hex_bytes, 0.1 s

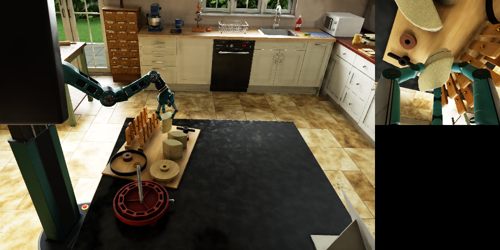R -113 794 1382, -3 100 0, -98 -3 22, 61, tips 0 -39 152, 34 20 152, -33 19 152. Base. Camera 952, 1 53 85, 100 -2 0

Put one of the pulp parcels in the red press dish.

9137B572D7977FC8BEB06800800800800800800800800800800800800
